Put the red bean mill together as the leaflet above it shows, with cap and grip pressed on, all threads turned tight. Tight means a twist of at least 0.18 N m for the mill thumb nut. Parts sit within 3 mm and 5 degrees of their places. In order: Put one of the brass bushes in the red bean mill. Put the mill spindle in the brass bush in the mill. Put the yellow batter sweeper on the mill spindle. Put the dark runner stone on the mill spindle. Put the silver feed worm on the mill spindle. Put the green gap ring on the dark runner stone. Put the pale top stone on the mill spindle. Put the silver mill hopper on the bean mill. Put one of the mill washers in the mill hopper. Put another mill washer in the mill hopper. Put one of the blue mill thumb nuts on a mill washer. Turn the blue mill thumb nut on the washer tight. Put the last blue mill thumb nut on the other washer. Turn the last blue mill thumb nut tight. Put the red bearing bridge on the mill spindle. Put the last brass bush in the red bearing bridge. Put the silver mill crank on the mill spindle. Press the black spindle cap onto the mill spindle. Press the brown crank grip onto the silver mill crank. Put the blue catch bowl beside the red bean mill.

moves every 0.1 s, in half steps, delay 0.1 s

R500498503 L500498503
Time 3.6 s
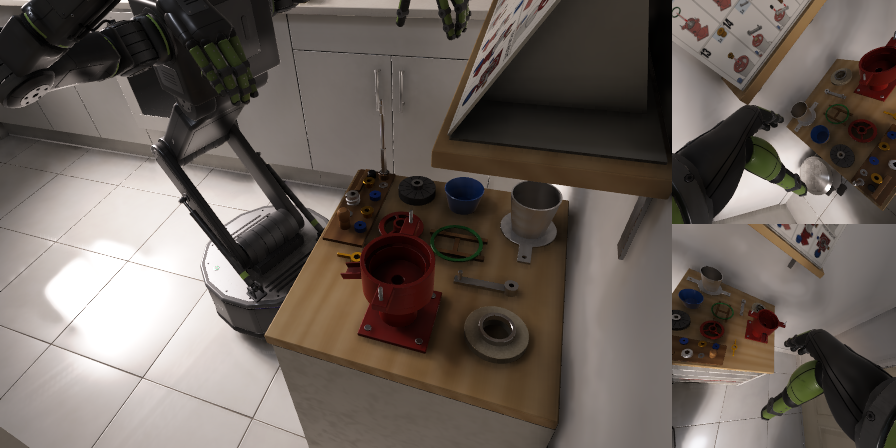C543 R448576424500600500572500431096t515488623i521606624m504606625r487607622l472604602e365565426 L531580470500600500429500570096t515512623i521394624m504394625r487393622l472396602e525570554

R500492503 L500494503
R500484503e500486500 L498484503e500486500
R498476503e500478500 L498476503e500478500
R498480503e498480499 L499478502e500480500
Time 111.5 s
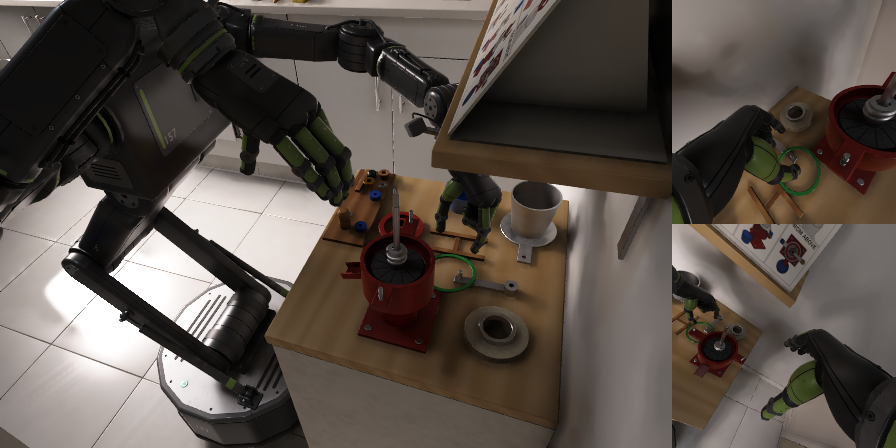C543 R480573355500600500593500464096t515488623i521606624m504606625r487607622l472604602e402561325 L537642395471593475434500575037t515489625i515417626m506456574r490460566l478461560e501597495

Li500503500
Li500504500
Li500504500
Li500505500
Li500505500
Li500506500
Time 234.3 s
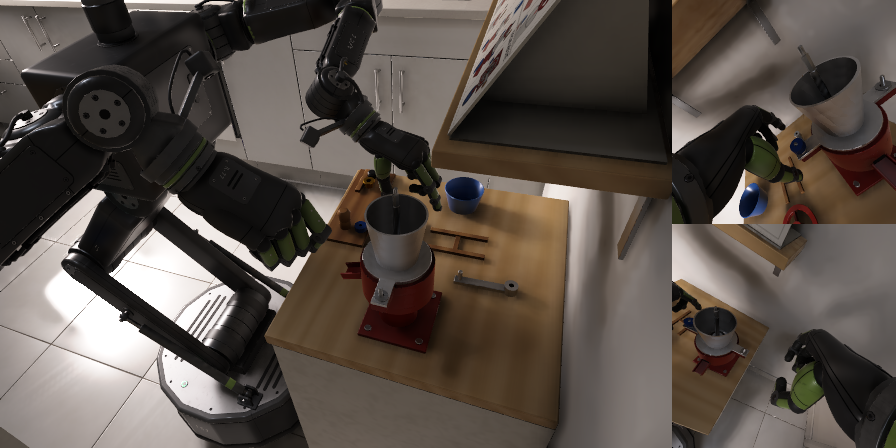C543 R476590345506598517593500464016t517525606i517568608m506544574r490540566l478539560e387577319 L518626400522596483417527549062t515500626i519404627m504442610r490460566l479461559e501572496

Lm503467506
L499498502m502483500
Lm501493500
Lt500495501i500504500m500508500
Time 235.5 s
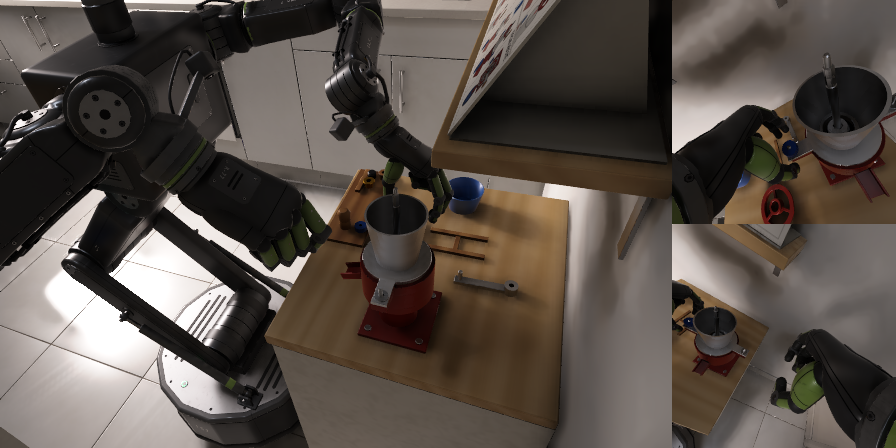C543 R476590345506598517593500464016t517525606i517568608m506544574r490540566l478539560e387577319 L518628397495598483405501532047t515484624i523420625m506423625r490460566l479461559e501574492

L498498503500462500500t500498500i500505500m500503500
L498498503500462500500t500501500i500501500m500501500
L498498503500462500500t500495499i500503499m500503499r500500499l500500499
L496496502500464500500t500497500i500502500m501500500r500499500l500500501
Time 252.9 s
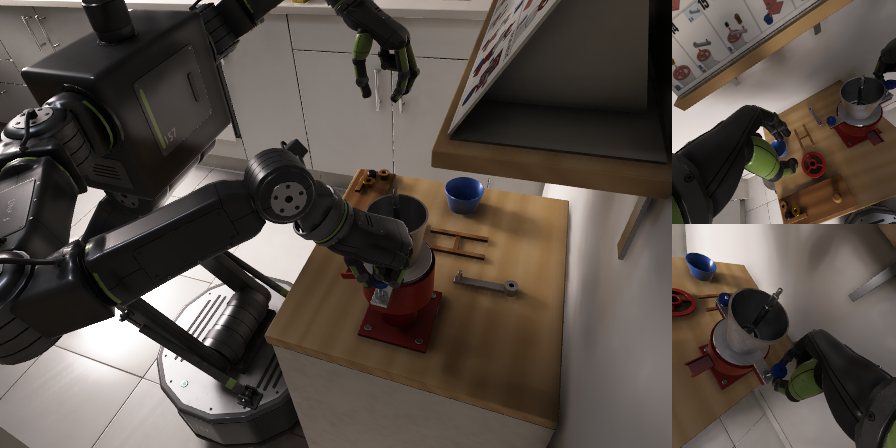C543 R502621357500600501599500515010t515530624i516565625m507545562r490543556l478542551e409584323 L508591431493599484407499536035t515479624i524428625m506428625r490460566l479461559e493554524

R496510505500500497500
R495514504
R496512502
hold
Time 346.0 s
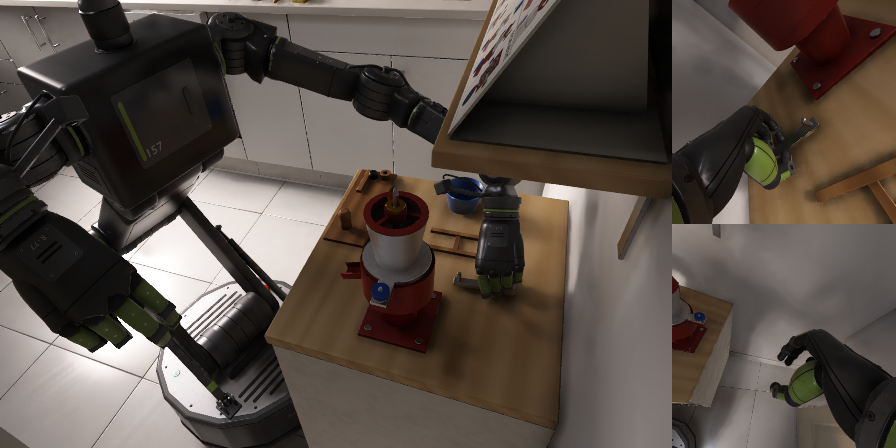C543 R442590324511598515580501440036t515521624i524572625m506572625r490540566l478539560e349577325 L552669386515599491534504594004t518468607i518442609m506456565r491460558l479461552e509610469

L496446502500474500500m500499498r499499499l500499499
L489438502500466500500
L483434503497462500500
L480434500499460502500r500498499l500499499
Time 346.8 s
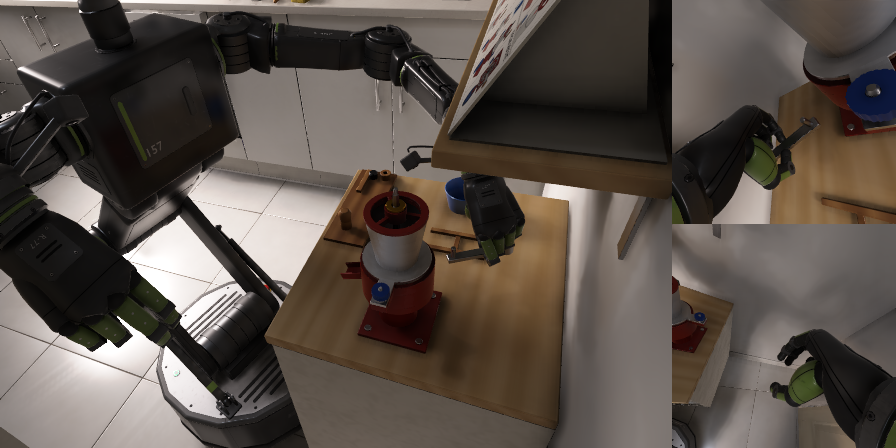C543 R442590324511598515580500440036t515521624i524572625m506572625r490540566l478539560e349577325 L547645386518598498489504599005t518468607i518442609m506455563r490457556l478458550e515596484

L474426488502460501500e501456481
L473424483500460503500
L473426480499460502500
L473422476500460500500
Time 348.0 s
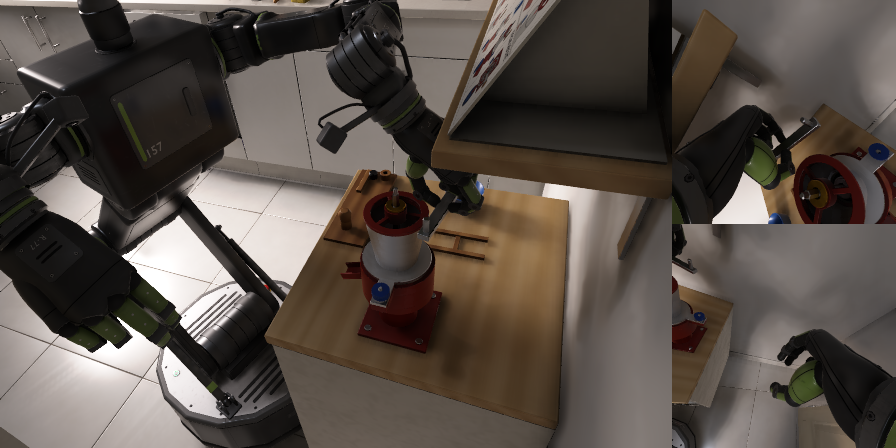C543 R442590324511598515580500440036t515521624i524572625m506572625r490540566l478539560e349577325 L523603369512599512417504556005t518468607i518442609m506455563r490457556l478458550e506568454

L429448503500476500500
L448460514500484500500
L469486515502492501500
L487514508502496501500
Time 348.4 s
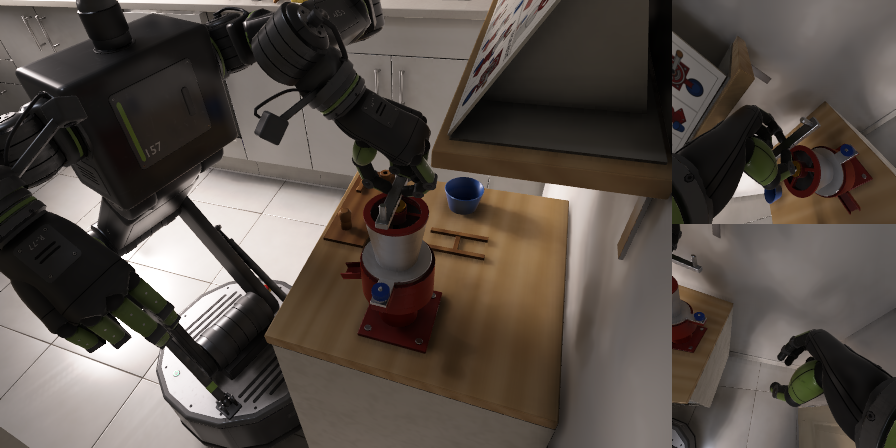C543 R442590324511598515580500440036t515521624i524572625m506572625r490540566l478539560e349577325 L508593368510599514408504540005t518468607i518442609m506455563r490457556l478458550e499561446

L496518505
hold
hold
hold
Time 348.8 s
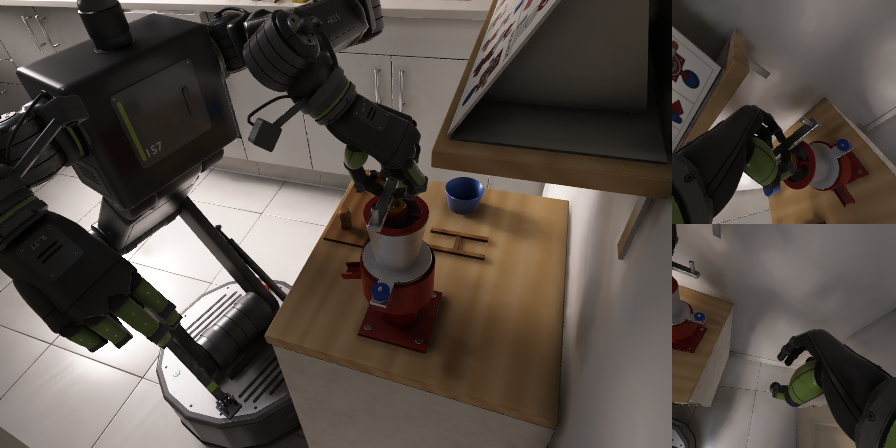C543 R442590324511598515580501440036t515521624i524572625m506572625r490540566l478539560e349577325 L507596369510598515408503538005t518468607i518442609m506455563r490457556l478458550e499563445

hold
L500498503
hold
hold
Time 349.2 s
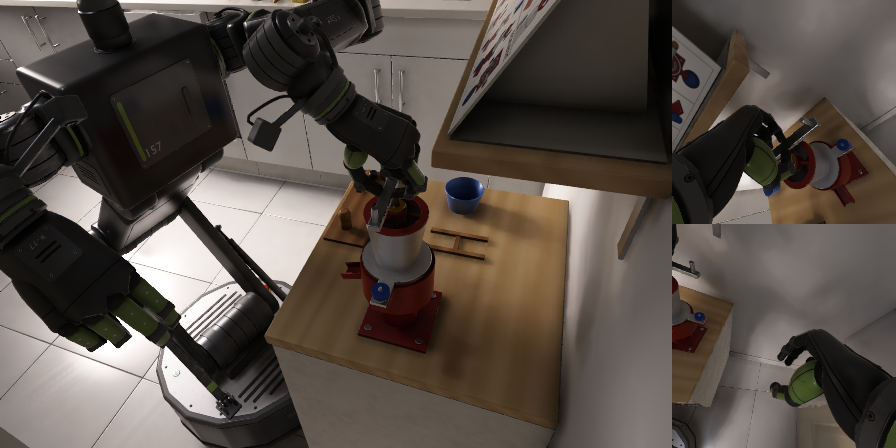C543 R442590324511598515580500440036t515521624i524572625m506572625r490540566l478539560e349577325 L506596369510598515408503538005t518468607i518442609m506455563r490457556l478458550e499563445

hold
L499502504497502500500t499494496i502511494l500500501
L500508507496504499500t499490494i503514491
L499510509494504501500
L500508507
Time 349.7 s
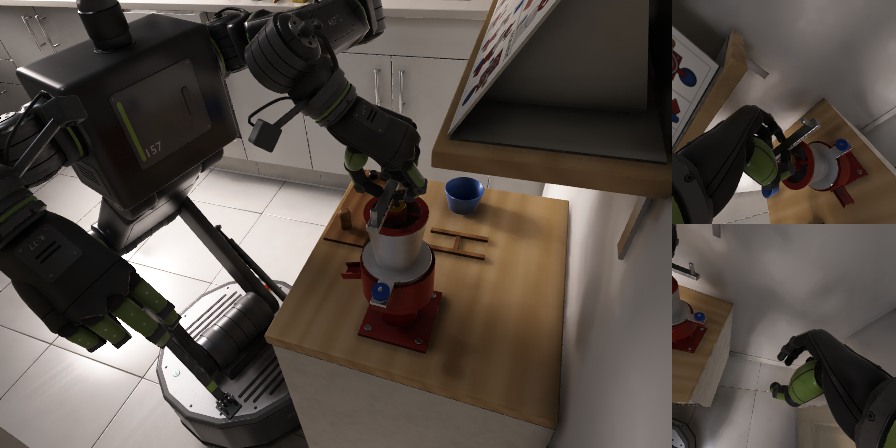C543 R442590324511598515580500440036t515521624i524572625m506572625r490540566l478539560e349577325 L506597369510599513408504539005t517468607i518442609m506455563r490457556l478458551e500564446

L499506504497502500500
L499508504
L499508504
L500508503
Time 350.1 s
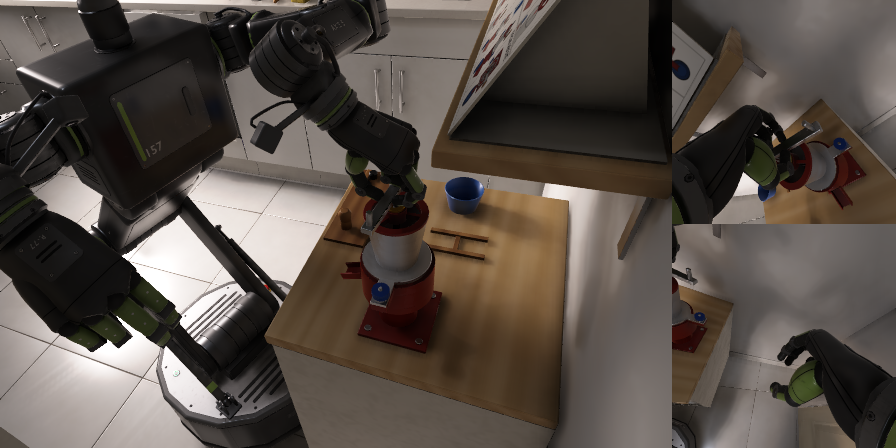C543 R442590324511598515580500440036t515521624i524572625m506572625r490540566l478539560e349577325 L506599369510599511409504541004t516468607i519442609m506455563r490457556l478458551e502565448

L500508503
L500506503
L502504504500496500500
L503502502500492500500
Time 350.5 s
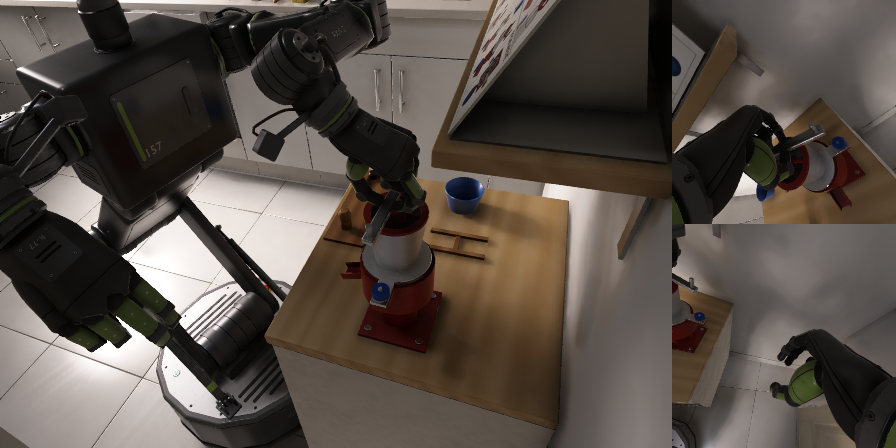C543 R442590324511598515580500440036t515521624i524572625m506572625r490540566l478539560e349577325 L507601369510599511409504541004t516468607i519442609m506455563r490457556l478458551e502566448

L502502501500492500500
L500500503500498500500
L498500506500504500500
L495500506500510500500
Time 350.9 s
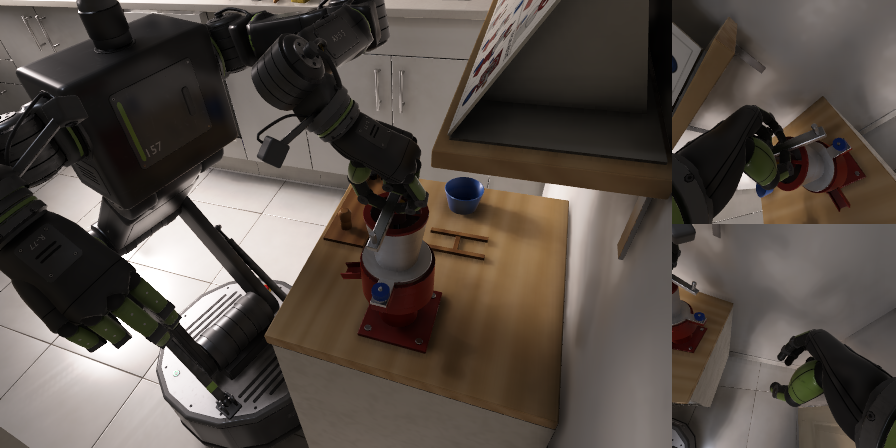C543 R442590324511598515580500440036t515521624i524572625m506572625r490540566l478539560e349577325 L507602369509599512407504537004t516468607i519442609m506455563r490457556l478458551e501567447

L494500505500512500500e505496511
L495500504499512502500
Lt502490494
L499500502
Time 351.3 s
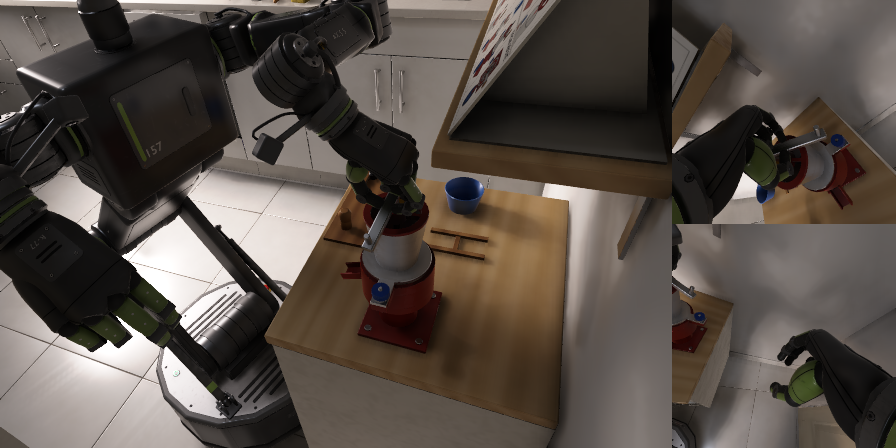C543 R442590324511598515580500440036t515521624i524572625m506572625r490540566l478539560e349577325 L506603370510599511410504544004t516468607i519442609m506455563r490457556l478458551e503566449

L502500501498496499500
L503500500498492499500
L502500501500492500500
hold
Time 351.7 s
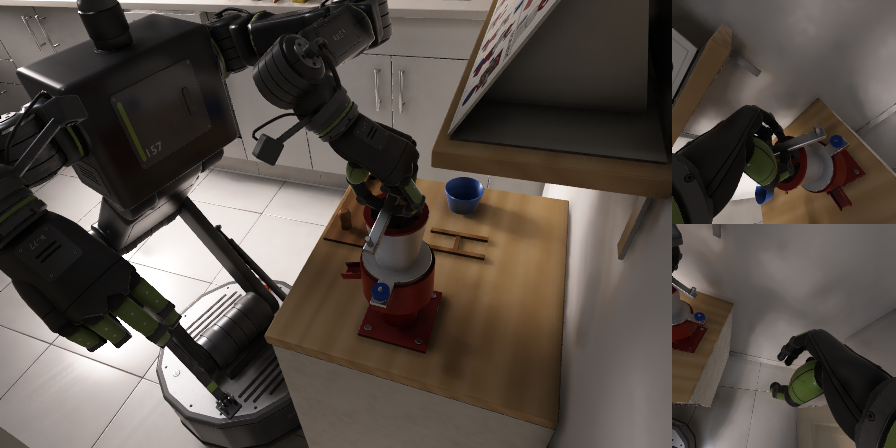C543 R442590324511598515580500440036t515521624i524572625m506572625r490540566l478539560e349577325 L506603369510599511409505542004t516468607i519442609m506455563r490457556l478458551e502567448

hold
hold
hold
L502480504t502491495i502513492
L501464506
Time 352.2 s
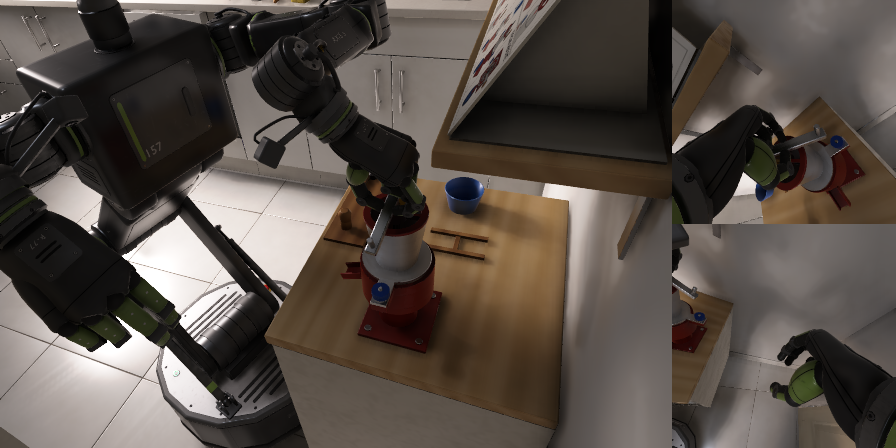C543 R442590324511598515580500440036t515521624i524572625m506572625r490540566l478539560e349577325 L506603369510599512409504541004t516468607i519442609m506455563r490457556l478458551e502567448

L501454508t502492495i502512492
L502458514t501493495
L510472530i501511493e506474526
L518486543e514474542
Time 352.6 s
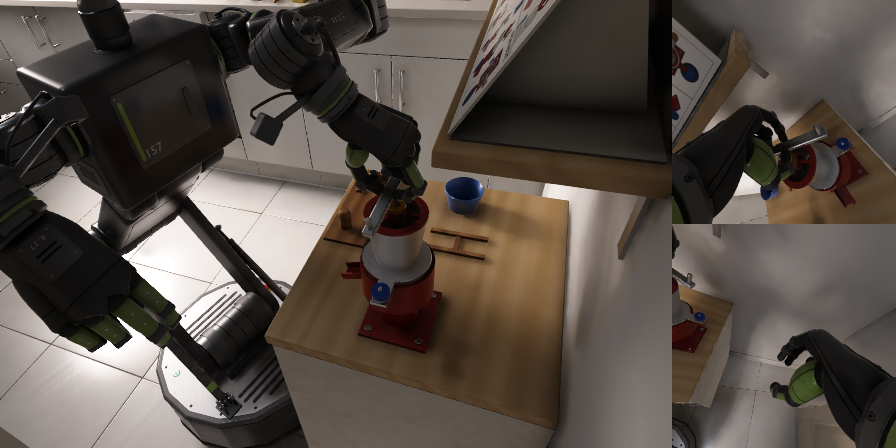C543 R442590324511598515580500440036t515521624i524572625m506572625r490540566l478539560e349577325 L507596371510599511409504541004t518468607i522442609m506455563r490457556l478458551e501563449

L521494553e519484549
L521498553e520496547
L517500547
L515502541t501494496
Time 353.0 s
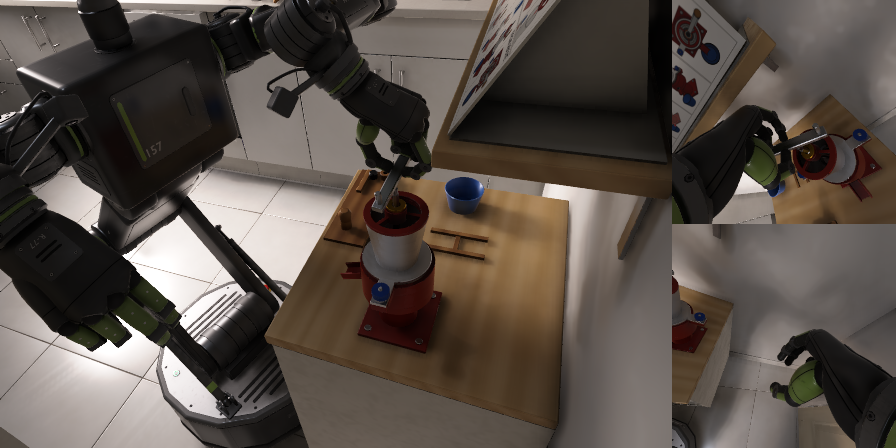C543 R442590324511598515580500440036t515521624i524572625m506572625r490540566l478539560e349577325 L511594380510599511409504541004t518468607i522442609m506455563r490457556l478458551e505560459

L510506524
L503512510
L500514503
L500514503
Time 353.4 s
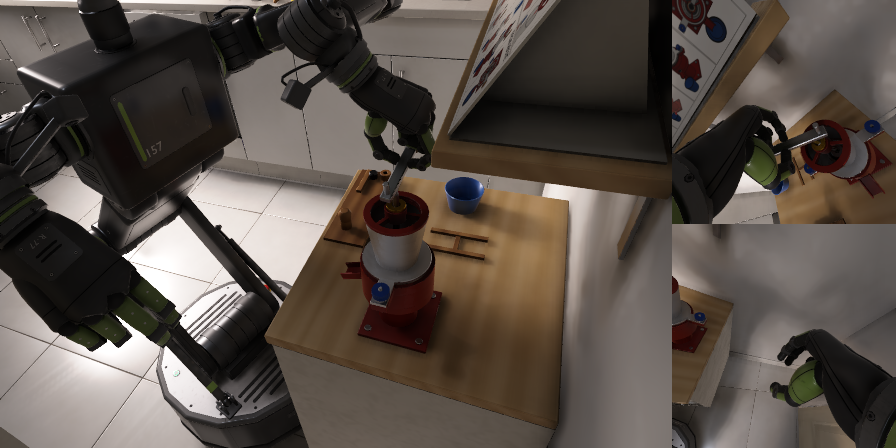C543 R442590324511598515580500440036t515521624i524572625m506572625r490540566l478539560e349577325 L513596385510599511409504541004t518468607i522442609m506455563r490457556l478458551e508561464

L499514504
L499514504
hold
L499502502
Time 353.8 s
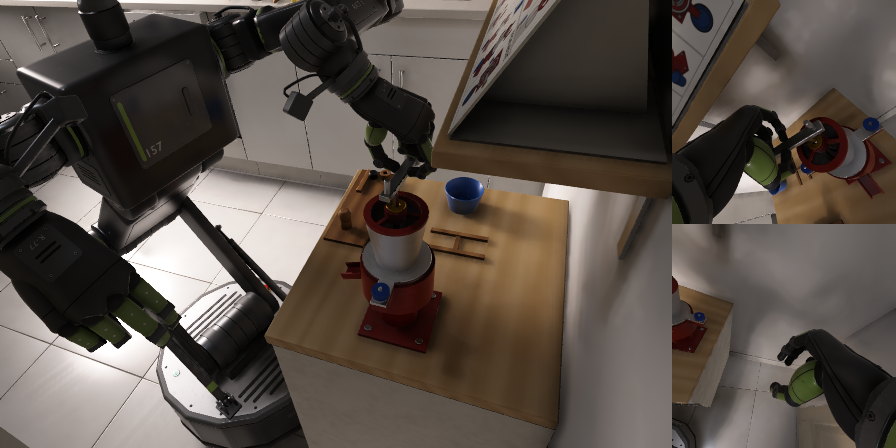C543 R442590324511598515580500440036t515521624i524572625m506572625r490540566l478539560e349577325 L513600385510599511409504541004t518468607i522442609m506455563r490457556l478458551e508563464

hold
hold
hold
L500494503504498498500t501491495i499514492
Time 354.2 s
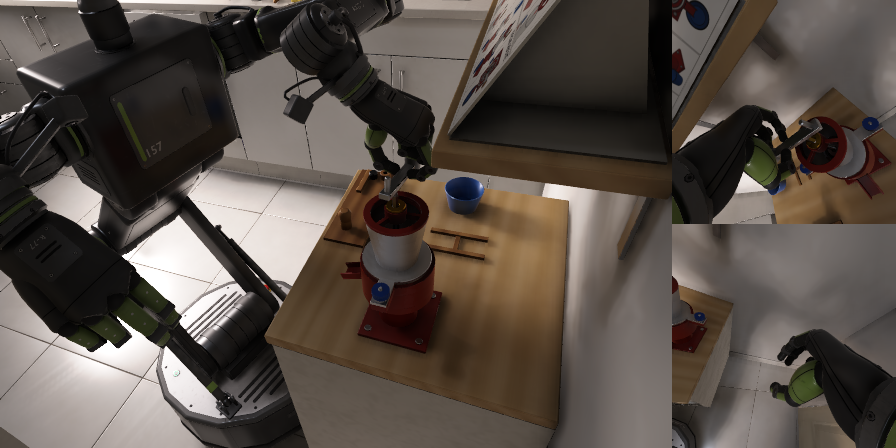C543 R442590324511598515580500440036t515521624i524572625m506572625r490540566l478539560e349577325 L513600385510599511409504541004t518468607i522442609m506455563r490457556l478458551e508563464

L498490503506496495500t502490494i500514491
L496488502508496493500
L497486500508496493500
L497488498506494495500e486480482
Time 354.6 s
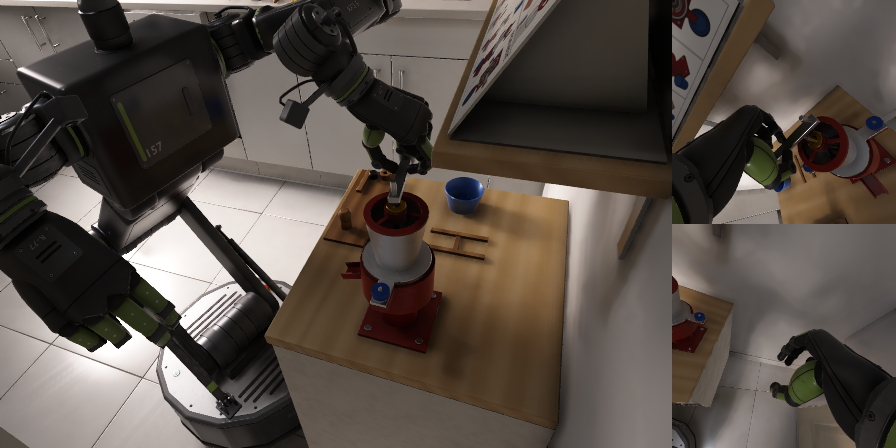C543 R442590324511598515580500440036t515521624i524572625m506572625r490540566l478539560e349577325 L513599385513598516408506539005t519468608i518442608m506455563r490457556l478458551e507562462

L493488492505494496500e482474477
L488490479502494497500e476476468
L483494463501496498500e471484454
L480496453500496500500
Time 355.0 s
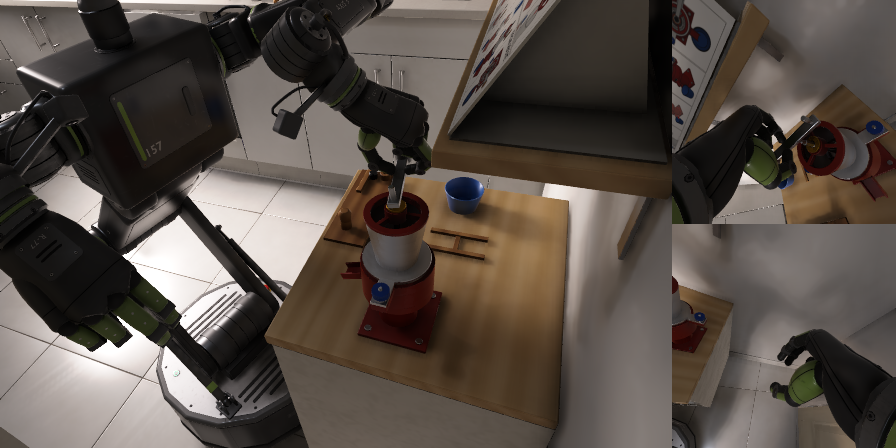C543 R442590324511598515580500440036t515521624i524572625m506572625r490540566l478539560e349577325 L512597382515597520407507535005t520468608i518442608m506455563r490457556l478458551e503557457

L478496452500496500500
L481500461498496499500
L485500469498496499500
L492500484
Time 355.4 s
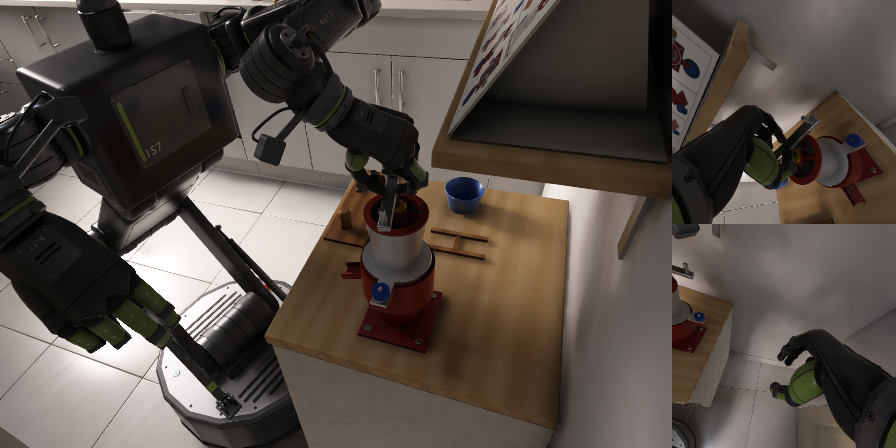C543 R442590324511598515580500440036t515521624i524572625m506572625r490540566l478539560e349577325 L507597372514597520406507532005t520468608i518442608m506455563r490457556l478458551e497557446

L496498495t499489493i503513492
hold
hold
hold
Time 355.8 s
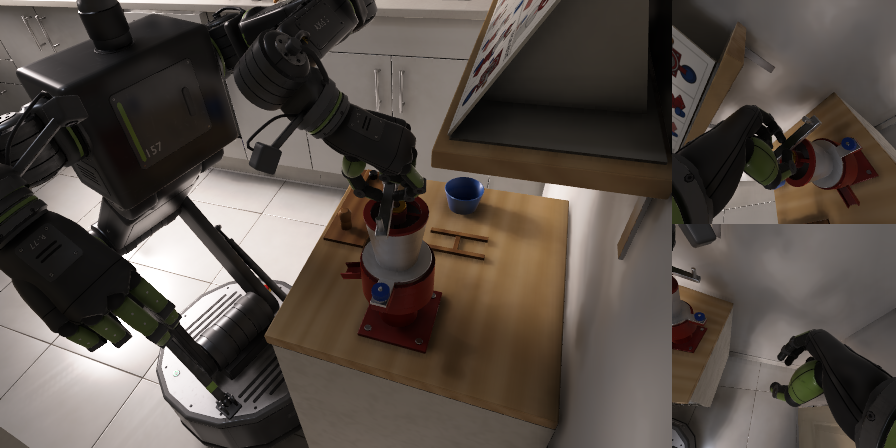C543 R442590324511598515580500440036t515521624i524572625m506572625r490540566l478539560e349577325 L507598370514597520405507531005t519468608i518442608m506455563r490457556l478458551e496557443

hold
hold
R511506523498496496500 L499496504499502502500
R521516545496490492500 L499496504498502503500
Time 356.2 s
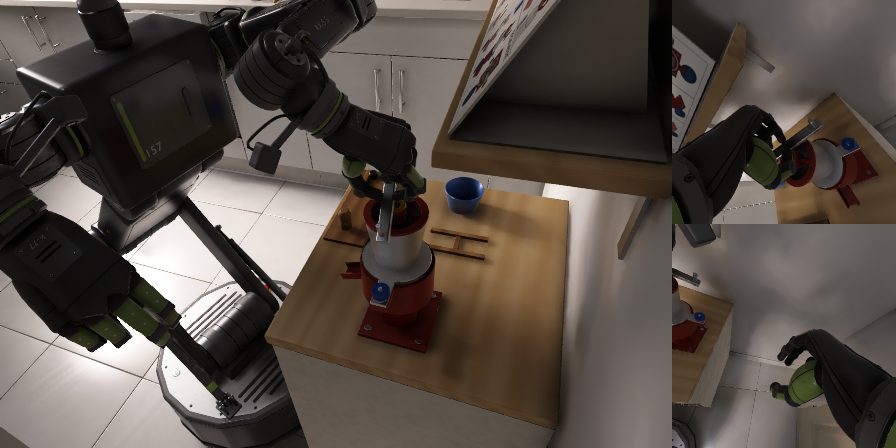C543 R442590324511598515580500440036t515521624i524572625m506572625r490540566l478539560e349577325 L507598370514597520405507532005t519468608i518442608m506455563r490457556l478458551e496557443

R533526566493486490500 L499496504498502503500
R539530578492484487500 L500496503499504504500
R543534583493482485500
R543534583493482485500 L500498503498504503500
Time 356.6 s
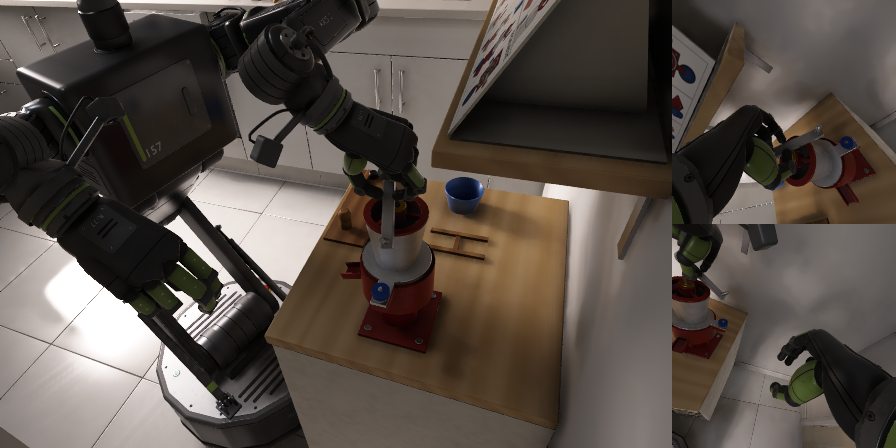C543 R450596338518598512585490449036t515521624i524572625m506572625r490540566l478539560e351579324 L507598370512597519406505534005t519468608i518442608m506455563r490457556l478458551e496558445

R541534582493484485500 L498498503498504503500
R542534585493482485500e544510495 L499496504498504503500
R542534585492482487500e548510493
R539530578492484487500e554514495 L500496503500504503500t498489493
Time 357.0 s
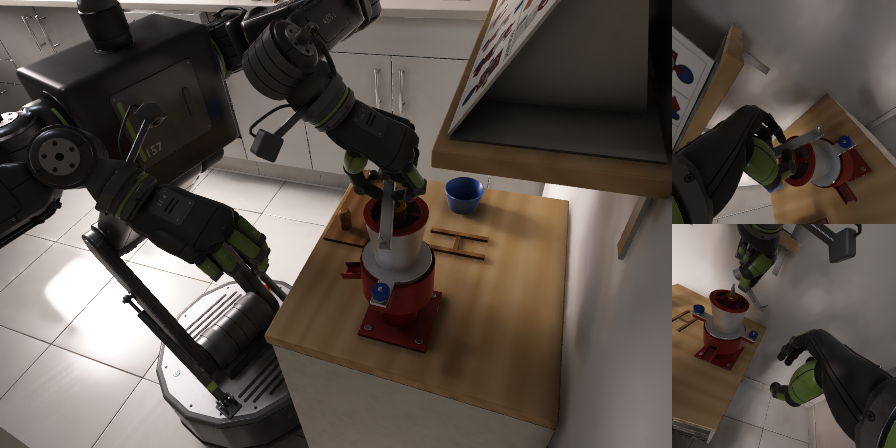C543 R459604355527596509590479461036t515521624i524572625m506572625r490540566l478539560e359581322 L507598370510598518407503536005t519468608i518442608m506455563r490457556l478458551e497558446

R533526564495486489500e547516497 L500496503499504504500
R523518544496490492500
R511510525 L498498503498504503500
R503500512500498497500
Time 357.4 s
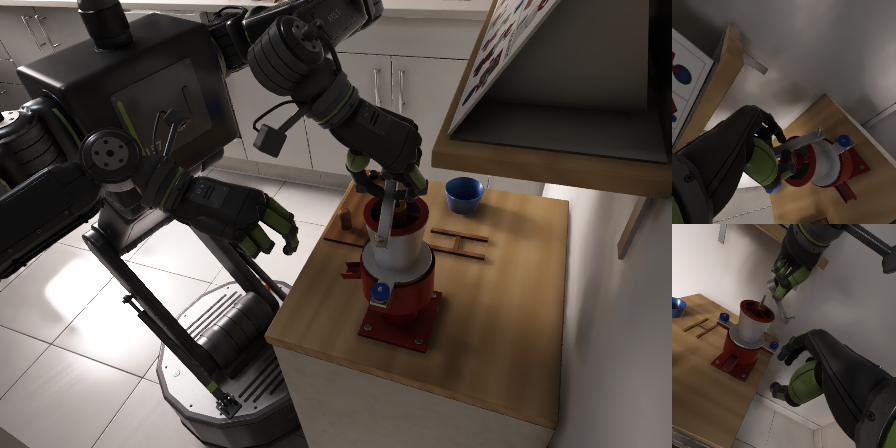C543 R466610366532594508591472470036t515521624i524572625m506572625r490540566l478539560e369584322 L507598370508598517408501538005t518468608i518442608m506455563r490457556l478458551e498558446

R499498504 L499496504498504503500
hold
L500496503499504504500
L500496503
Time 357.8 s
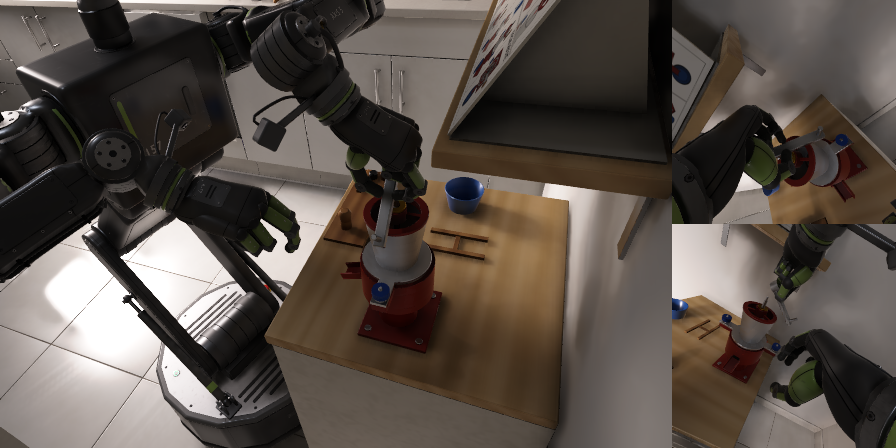C543 R466610367533594509591471470036t515521624i524572625m506572625r490540566l478539560e370584322 L507597370507598516409500541005t518468608i518442608m506455563r490457556l478458551e499558448

L500496503498504503500
hold
L499496504498504503500
hold
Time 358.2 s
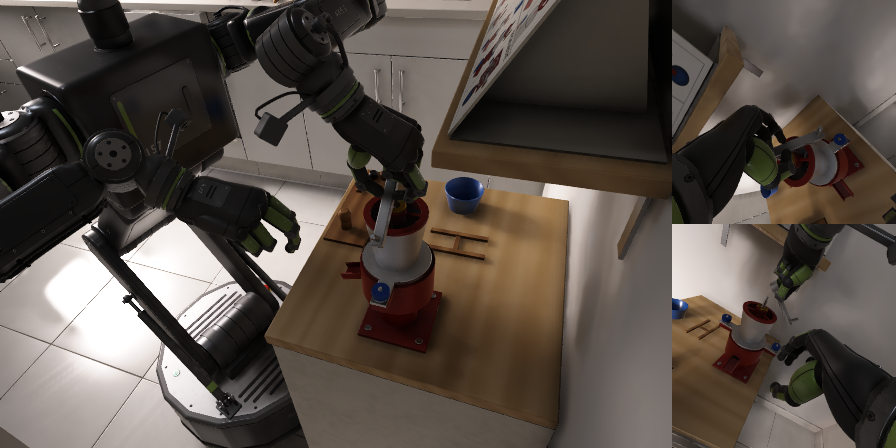C543 R466610367533594509591471470036t515521624i524572625m506572625r490540566l478539560e370584322 L507597370505599515410498543005t518468608i518442608m506455563r490457556l478458551e500559449

L500496503499504504500
L500496503
L500496503498502503500
L500496503498504503500
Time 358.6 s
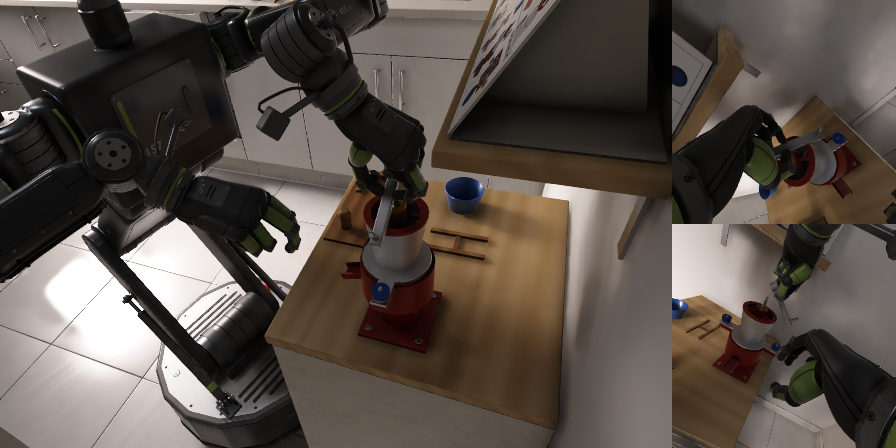C543 R466610367533594509591471470036t515521624i524572625m506572625r490540566l478539560e370584322 L507597370503599514411496545005t518468608i518442608m506455563r490457556l478458551e501559450

hold
L499498504499504502500
hold
hold
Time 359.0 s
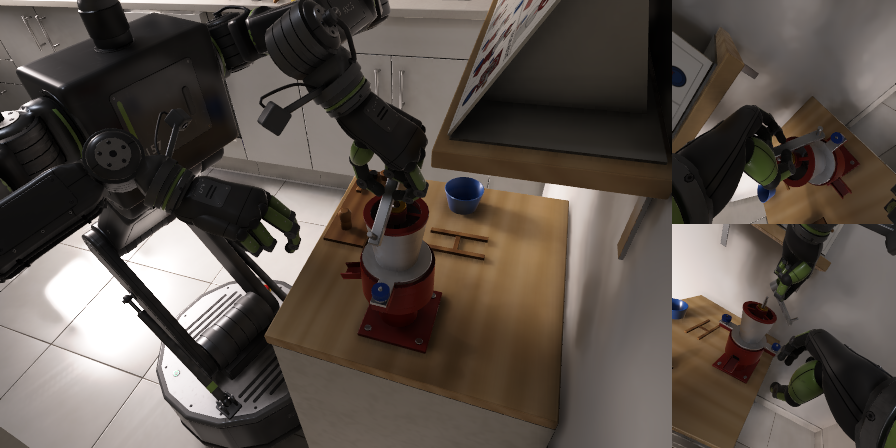C543 R466610367533594509591471470036t515521624i524572625m506572625r490540566l478539560e370584322 L507597370501599513412495548005t518468608i518442608m506455563r490457556l478458551e501560451

hold
R495502494499500502500 L483492510t498489492
R489506485499500504500 L467490518
R484512474499500509500 L457496525e502490511
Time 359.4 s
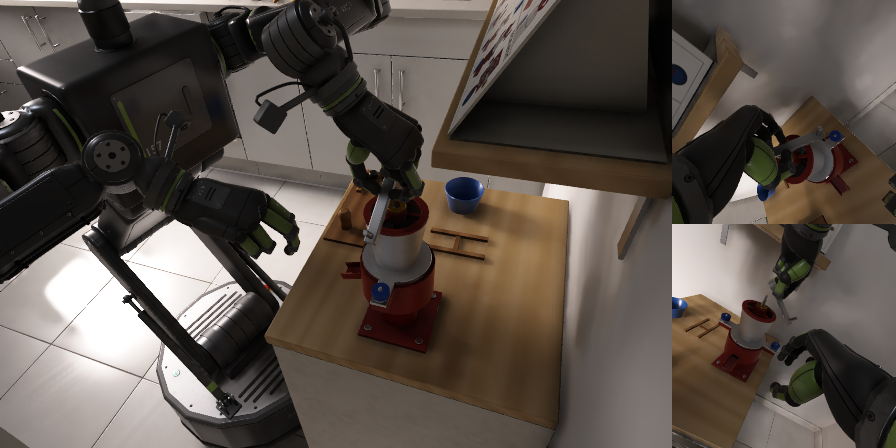C543 R465610366532594508591472470036t515521624i524572625m506572625r490540566l478539560e369584322 L504597371501599513412495548005t518468608i518442608m506455563r490457556l478458551e502560451

R480516466499500512500 L455508534e505494516
R478518459498500513500 L454520543502498501500
R476520458498500513500 L452528549500498503500
R475520457498498513500 L451532551e512504521
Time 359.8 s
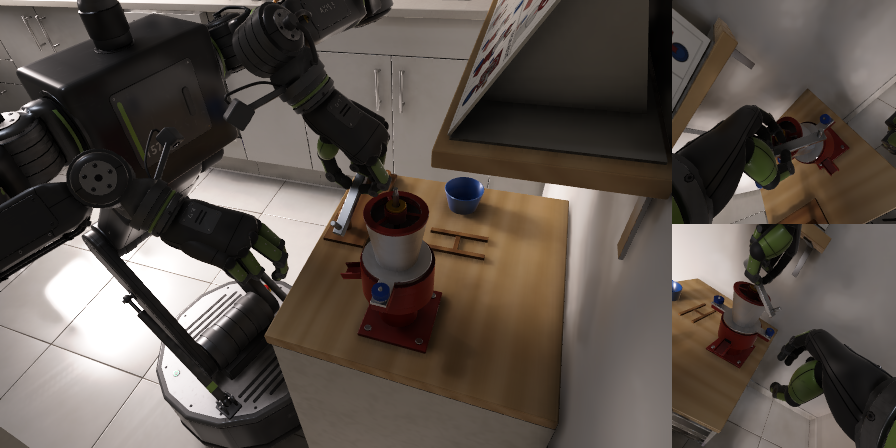C543 R461614358524597508593479471036t515521624i524572625m506572625r490540566l478539560e363585322 L495600378501599513412495547004t517468608i518442609m506455563r490457556l478458551e503559454

R476520458498498513500 L452534549e505486521
R477516461498500513500 L455538549500498500500e503488517
R480514466499500512500 L459544549e506506512
R486512475499500509500 L467554545502498501500e510520507
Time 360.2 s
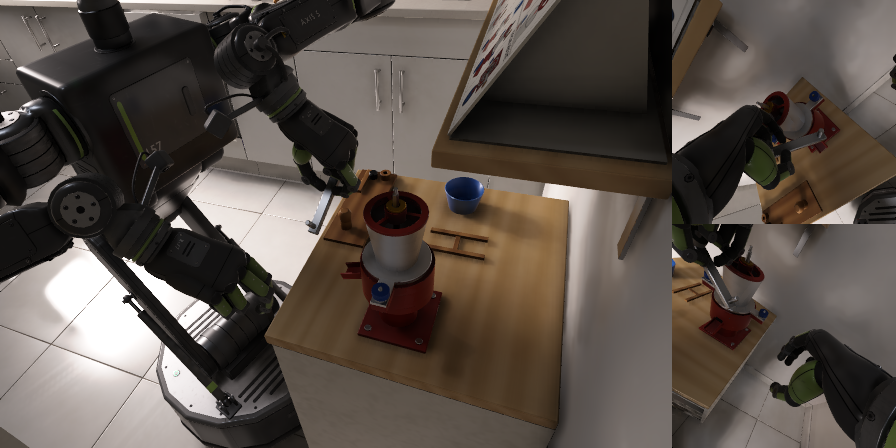C543 R456619348515599507595488471036t515521624i524572625m506572625r490540566l478539560e356585323 L485608389501599513412495546004t517468608i518442609m506455563r490457556l478458551e505558459

R492506484498500506500 L476560540
R495502494 L485566534
L490568530500498500500
L493570530
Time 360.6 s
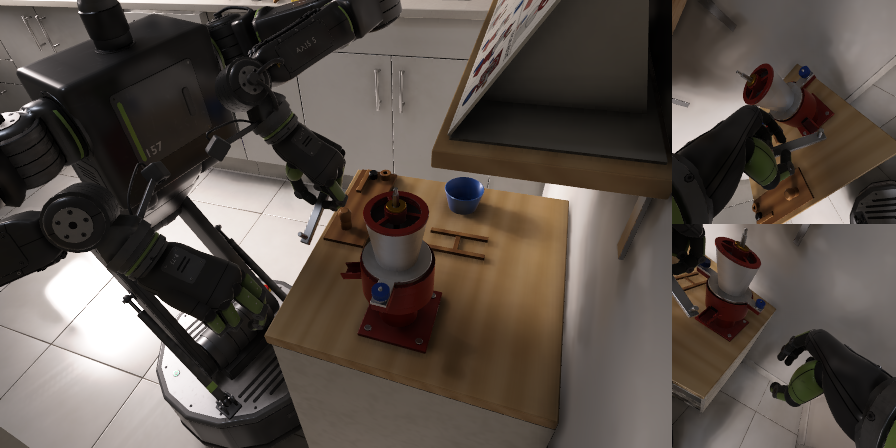C543 R454620345511599506596491472036t515521624i524572625m506572625r490540566l478539560e354585323 L480622396501599513411495546004t517468608i518442609m506455563r490457556l478458551e507563460

L496570526500498500500
L497572525e509534501
L498572523500498500500
L499572519
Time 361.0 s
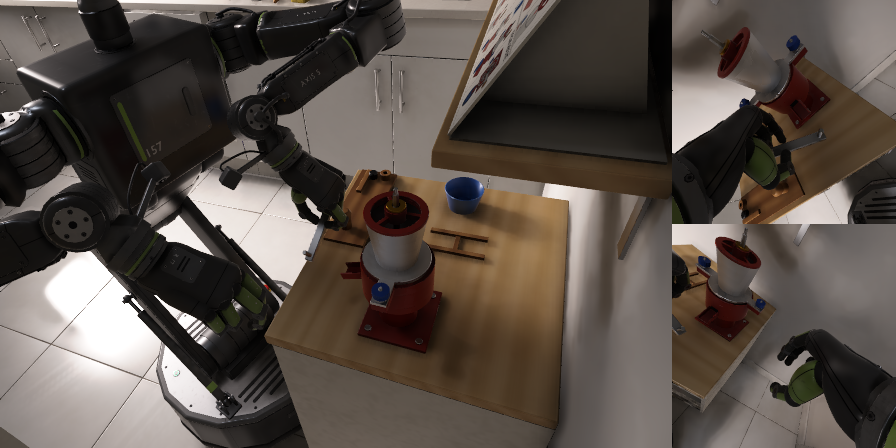C543 R454620345511599506596491472036t515521624i524572625m506572625r490540566l478539560e354585323 L480638401501599513411495544004t517468608i518442609m506455563r490457556l478458551e509572460

L499572514500498500500
L500572510
R500498503 L500568507
L499554504e497528490
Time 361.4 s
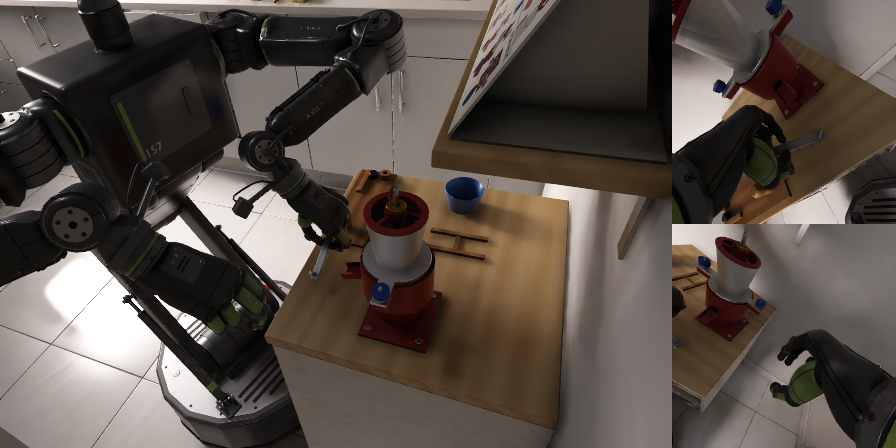C543 R454620345511599506596491472036t515521624i524572625m506572625r490540566l478539560e354585323 L480654404501599514410495543004t517468608i518442609m506455563r490457556l478458551e510581459

L499538504
L501528508
L503524512
L504522515
